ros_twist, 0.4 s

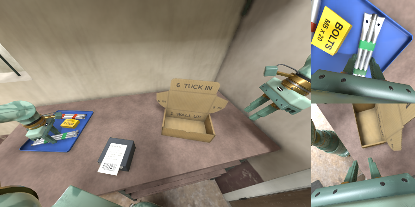R 485 -249 1092, -4 35 -94, 100 9 -1, 30. L 275 613 866, 0 0 -100, -86 -52 0, 38. Base. Head 15 43. Camera 146 22 1378, 70 20 -68, 27 -96 0

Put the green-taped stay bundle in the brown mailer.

right_twist: {linear: {x: 0.000, y: 0.000, z: 0.000}, angular: {x: 0.00, y: 0.00, z: 0.00}}
right_gripper: {position: 0.030}
left_twist: {linear: {x: 0.000, y: -0.001, z: 0.038}, angular: {x: 0.00, y: 0.00, z: 0.00}}
left_gripper: {position: 0.032}
cmd_vel: {linear: {x: 0.000, y: 0.000}, angular: {z: 0.000}}
head: {pan: 0.00, tilt: 0.00}
